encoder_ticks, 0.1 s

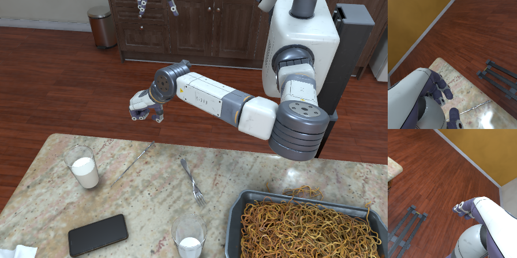R joints 120 17 -80 92 -97 98 -106, 520 6 347, 0 0 -100, 100 0 0, 96, tips 15 -12 123, 21 106 124, 4 106 125, -13 107 122, -28 104 102. L joints -16 109 21 118 96 -50 20, 492 341 164, 0 0 -100, -95 31 0, 7, tips 17 -30 106, 18 -62 107, 6 -44 74, -10 -40 65, -22 -39 59. Torso joints 696. Camera 264 971 811, 10 -68 -73, -99 -14 0
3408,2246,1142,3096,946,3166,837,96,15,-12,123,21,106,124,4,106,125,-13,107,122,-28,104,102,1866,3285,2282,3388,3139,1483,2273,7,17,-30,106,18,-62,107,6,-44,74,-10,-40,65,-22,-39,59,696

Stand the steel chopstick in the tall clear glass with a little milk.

3408,2247,1142,3096,946,3166,836,96,15,-12,123,21,106,124,4,106,125,-13,107,122,-28,104,102,1748,3322,2280,3388,3087,1600,2288,3,18,-35,104,19,-57,105,6,-44,72,-10,-40,64,-21,-39,58,696
